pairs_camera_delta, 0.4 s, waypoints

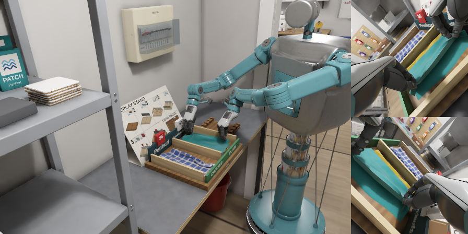R 81 76 1411, 4 91 42, -46 39 -80, 0, tips 16 41 125, 21 55 125, 3 48 126. L 240 103 1324, 4 91 42, 66 -34 67, 0, tips 14 -38 126, 21 -49 125, 3 -48 126. Base. Camera 742, -4 -91 -42

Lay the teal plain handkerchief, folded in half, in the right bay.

R: position x=+1 y=+3 z=+4 thumb thumb_x=-1 thumb_y=+7 thumb_z=-2 index index_x=+0 index_y=-1 index_z=-1 middle middle_x=+1 middle_y=-3 middle_z=-2 | L: position x=+2 y=+4 z=+5 rotation rx=+0.1 ry=+0.0 rz=+0.0 thumb thumb_x=+2 thumb_y=-12 thumb_z=-4 index index_x=-1 index_y=+6 index_z=-2 middle middle_x=+1 middle_y=+3 middle_z=-2 | base forward=+0 left=+0 turn_left=+0.0
